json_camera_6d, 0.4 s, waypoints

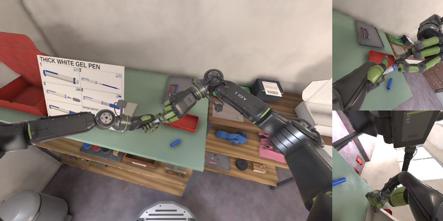R -5 25 534, -73 37 58, -39 48 -79, 2, tips 14 39 125, 24 57 126, 5 55 125, -10 43 56, -22 42 50. L -18 91 569, 79 61 0, -38 50 -78, 0, tips 54 -100 78, 23 -46 57, 5 -44 53, -12 -42 48, -29 -44 49. Base. Head 0 49. Camera 570, 0 -65 -76
{"right": {"position": [-0.005, 0.025, 0.534], "rotation": [0.565, 0.799, 0.206, -0.385, 0.476, -0.791], "gripper": 0.002, "thumb": [0.014, 0.039, 0.125], "index": [0.024, 0.057, 0.126], "middle": [0.005, 0.055, 0.125], "ring": [-0.010, 0.043, 0.056], "little": [-0.022, 0.042, 0.050]}, "left": {"position": [-0.018, 0.091, 0.569], "rotation": [0.477, -0.616, -0.626, -0.379, 0.499, -0.779], "gripper": 0.000, "thumb": [0.054, -0.100, 0.078], "index": [0.023, -0.046, 0.057], "middle": [0.005, -0.044, 0.053], "ring": [-0.012, -0.042, 0.048], "little": [-0.029, -0.044, 0.049]}, "base": [0.000, 0.000, 0.000], "head": [-0.001, 0.854]}

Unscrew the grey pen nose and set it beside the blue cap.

{"right": {"position": [-0.007, 0.025, 0.534], "rotation": [0.655, 0.122, 0.746, 0.211, 0.918, -0.335], "gripper": 0.000, "thumb": [0.016, 0.054, 0.120], "index": [0.023, 0.048, 0.123], "middle": [0.006, 0.050, 0.122], "ring": [-0.010, 0.043, 0.055], "little": [-0.022, 0.042, 0.050]}, "left": {"position": [-0.019, 0.090, 0.569], "rotation": [0.477, -0.617, -0.626, -0.379, 0.498, -0.780], "gripper": 0.000, "thumb": [0.054, -0.100, 0.078], "index": [0.023, -0.047, 0.055], "middle": [0.005, -0.046, 0.052], "ring": [-0.012, -0.044, 0.046], "little": [-0.029, -0.045, 0.047]}, "base": [0.000, 0.000, 0.001], "head": [-0.002, 0.853]}
